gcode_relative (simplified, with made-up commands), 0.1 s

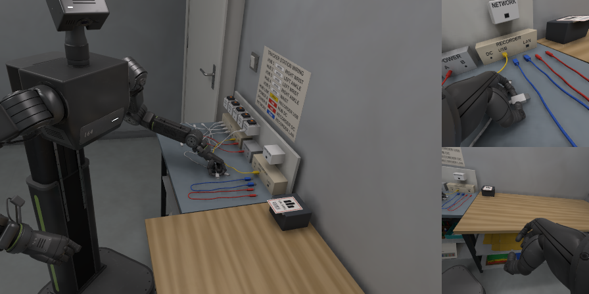R 269 -317 181, -13 51 -85, 97 26 0, 14, tips 14 20 90, 14 58 91, 6 36 62, -8 34 55, -18 33 50. L 370 413 1, 30 -38 -87, -77 -64 1, 5, tips 16 -26 91, 16 -50 92, 6 -38 53, -8 -34 48, -18 -34 44. Base. Camera 802 -715 843, -31 81 -49, 91 41 10

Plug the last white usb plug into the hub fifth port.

T2 G91 G1 X-4.6 Y-3.7 Z13.9 A-0.7 B-0.2 C1.0 S0.0
T2 M100 (thumb) -1.0 3.9 3.2
T2 M100 (index) -1.1 -4.0 3.2
